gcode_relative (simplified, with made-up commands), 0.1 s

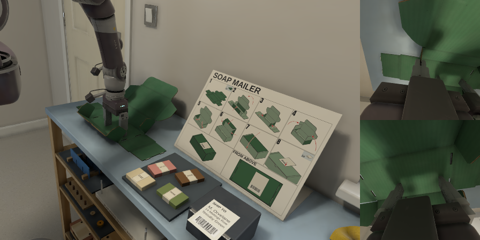R 444 -22 15, 0 0 -100, 0 -100 0, 94. L 530 118 72, 6 0 -100, -2 -100 0, 3. Base. Camera -1 -763 479, 66 62 -43, 72 -69 11

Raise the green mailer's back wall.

T2 G91 G1 X-7.9 Y0.0 Z-2.6 A0.0 B-1.2 C-0.1 S3.8
